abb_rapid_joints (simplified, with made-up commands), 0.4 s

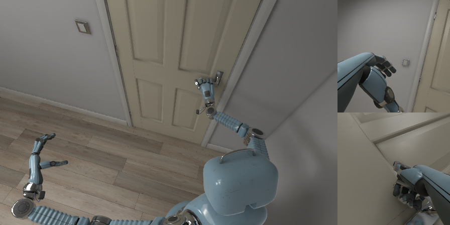R joints 39 53 -41 72 -46 -47 90, 727 -446 950, 54 -58 -61, 72 -6 69, 0, tips 58 137 66, 24 96 101, 6 78 77, -12 75 77, -31 88 90. L joints 37 55 35 49 104 -77 -18, 594 487 1121, 26 -85 -46, -91 -6 -41, 108, tips 16 -23 126, 25 -155 127, 7 -155 127, -11 -156 122, -28 -156 103. Torso joints 377. Camera 66 259 1952, 47 -30 -83, -49 -87 4
T_ROB_R: MoveAbsJ [39.2,52.9,-40.9,72.0,-46.1,-46.9,89.7], v10, fine, tool0;
T_ROB_R: g_MoveTo 0.0;
T_ROB_R: Set_thumb [58.1,136.8,65.8];
T_ROB_R: Set_index [23.6,95.7,100.9];
T_ROB_R: Set_middle [5.6,77.8,76.7];
T_ROB_R: Set_ring [-12.3,74.9,76.5];
T_ROB_R: Set_little [-31.5,87.7,89.7];
T_ROB_L: MoveAbsJ [37.3,55.1,35.4,49.2,104.3,-77.1,-18.2], v10, fine, tool0;
T_ROB_L: g_MoveTo 108.0;
T_ROB_L: Set_thumb [16.1,-22.9,126.3];
T_ROB_L: Set_index [24.9,-155.2,127.3];
T_ROB_L: Set_middle [6.5,-155.1,127.3];
T_ROB_L: Set_ring [-11.4,-155.8,122.4];
T_ROB_L: Set_little [-28.0,-155.7,103.1];
Set_torso [377.3];

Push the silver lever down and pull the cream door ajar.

T_ROB_R: MoveAbsJ [39.0,57.3,-45.5,73.1,-38.6,-44.5,74.3], v100, fine, tool0;
T_ROB_R: Set_thumb [56.1,137.2,64.7];
T_ROB_R: Set_index [23.6,90.9,97.7];
T_ROB_R: Set_middle [5.6,77.0,72.4];
T_ROB_R: Set_ring [-12.3,73.8,73.4];
T_ROB_R: Set_little [-31.4,86.5,88.5];
T_ROB_L: MoveAbsJ [37.4,55.1,35.2,49.4,104.2,-77.0,-18.0], v10, fine, tool0;
